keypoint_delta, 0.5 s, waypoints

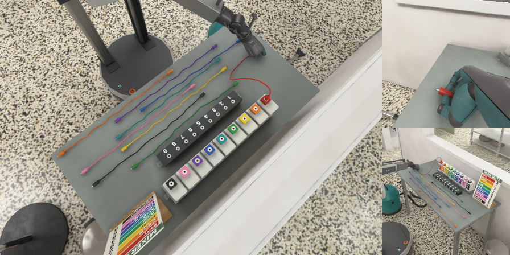R 391 952 711, 42 86 30, 58 0 -81, 0, tips 18 36 104, 20 59 103, 7 32 71, -8 28 65, -17 31 57. Base. Camera 948, 2 96 27, 100 -2 0

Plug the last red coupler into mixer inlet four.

R471418468490512477494507481t500506496i501493496m500501499r500501498l501500500 B500500500
